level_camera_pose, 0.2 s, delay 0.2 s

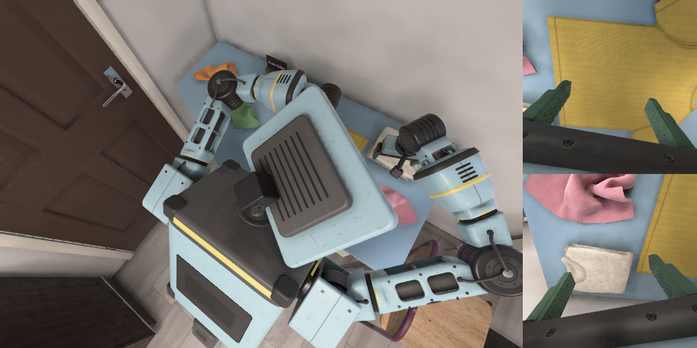R 339 733 340, 10 98 16, -95 5 29, 99. L 117 762 436, 0 100 0, -72 0 70, 99. Base. Camera 1746, -10 92 38, 99 10 0
R585683335510598516405505529099 L529690359500600500428500570099 B500500500

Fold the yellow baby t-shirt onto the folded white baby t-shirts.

R575688333506599512400505509088 L517693357501600500449500586088
